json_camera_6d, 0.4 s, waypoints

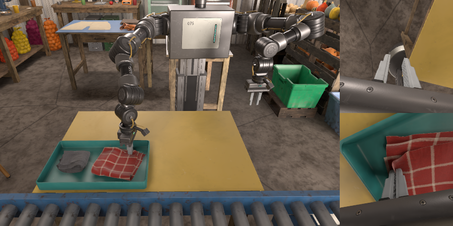R -180 173 1066, -1 84 55, -13 54 -83, 2. L 431 -56 1207, 0 84 55, -100 4 -7, 25. Base. Camera 1572, 1 -84 -55
{"right": {"position": [-0.180, 0.173, 1.066], "rotation": [0.992, 0.076, -0.101, -0.126, 0.544, -0.830], "gripper": 0.002}, "left": {"position": [0.431, -0.056, 1.207], "rotation": [0.082, 0.548, -0.833, -0.997, 0.042, -0.071], "gripper": 0.025}, "base": [0.000, 0.000, 0.000]}

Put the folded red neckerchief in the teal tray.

{"right": {"position": [-0.177, 0.169, 1.062], "rotation": [0.992, 0.074, -0.102, -0.127, 0.544, -0.829], "gripper": 0.000}, "left": {"position": [0.431, -0.055, 1.207], "rotation": [0.082, 0.548, -0.832, -0.997, 0.042, -0.070], "gripper": 0.025}, "base": [0.000, 0.000, 0.000]}
